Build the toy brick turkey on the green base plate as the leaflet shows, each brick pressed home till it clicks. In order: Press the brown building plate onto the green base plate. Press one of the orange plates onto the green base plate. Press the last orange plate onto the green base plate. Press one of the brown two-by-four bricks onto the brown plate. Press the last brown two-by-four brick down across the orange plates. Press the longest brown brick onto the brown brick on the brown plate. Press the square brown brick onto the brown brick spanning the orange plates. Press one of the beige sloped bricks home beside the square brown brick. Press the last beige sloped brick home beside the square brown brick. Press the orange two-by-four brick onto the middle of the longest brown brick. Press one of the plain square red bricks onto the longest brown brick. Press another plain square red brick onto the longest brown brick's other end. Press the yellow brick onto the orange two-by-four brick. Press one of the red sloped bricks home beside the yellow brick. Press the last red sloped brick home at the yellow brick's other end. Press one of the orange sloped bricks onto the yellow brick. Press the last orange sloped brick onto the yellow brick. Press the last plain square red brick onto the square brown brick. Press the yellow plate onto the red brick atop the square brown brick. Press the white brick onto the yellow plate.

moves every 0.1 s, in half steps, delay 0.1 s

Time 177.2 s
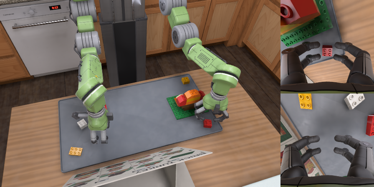C550 R462689355500600500502500600034t518475631i518525631m482525631r482475631e449636432 L576694379500600500599500487033t518525630i518475631m482475631r482525631e552640452

R388518452499510502500
R399518458497510500500
R424512467497508500500
R450506479
R476500492
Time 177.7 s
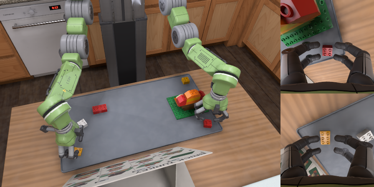C550 R437694344501600501510499600034t518475631i518525631m482525631r482475631e438632422 L576694379500600500599500487033t518525630i518475631m482475631r482525631e552640452

R493500500
hold
hold
hold
hold
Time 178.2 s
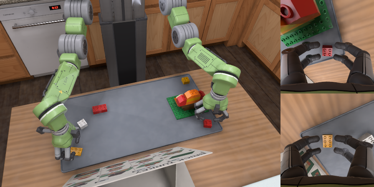C550 R435694343500600500510500600034t518475631i518525631m482525631r482475631e437631421 L576694379500600500599500487033t518525630i518475631m482475631r482525631e552639452

hold
R502498504500502500500
hold
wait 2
L499512502
L500524500
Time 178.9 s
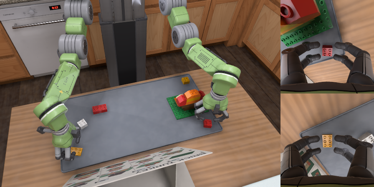C550 R435694344500600500511500599034t518475631i518525631m482525631r482475631e437631421 L576694379500600500599500487033t518525630i518475631m482475631r482525631e552639452

L499522502
L500510503
L500502503
R500496503 L500500503
hold
